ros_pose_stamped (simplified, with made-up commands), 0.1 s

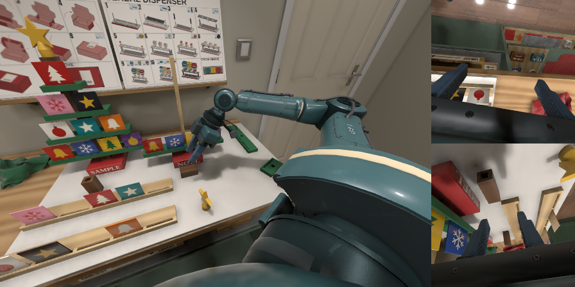R 417 -258 125, 24 50 -83, -90 44 0, 46. L 341 314 145, 25 -1 -97, 49 86 12, 110. Base. Head -44 36. Camera 92 -61 439, 58 -56 -59, -69 -72 0
right_pose: {position: {x: 0.4171, y: -0.2583, z: 0.1251}, orientation: {x: -0.506, y: 0.811, z: 0.155, w: 0.247}}
right_gripper: {position: 0.0459}
left_pose: {position: {x: 0.3414, y: 0.3136, z: 0.1451}, orientation: {x: 0.259, y: 0.957, z: 0.028, w: 0.125}}
left_gripper: {position: 0.1100}
base: {forward: 0.0000, left: 0.0000, turn_left: 0.000}
head: {pan: -0.765, tilt: 0.631}

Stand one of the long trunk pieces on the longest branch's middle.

right_pose: {position: {x: 0.4160, y: -0.2902, z: 0.0865}, orientation: {x: -0.498, y: 0.801, z: 0.181, w: 0.279}}
left_pose: {position: {x: 0.3416, y: 0.3137, z: 0.1450}, orientation: {x: 0.259, y: 0.957, z: 0.029, w: 0.124}}
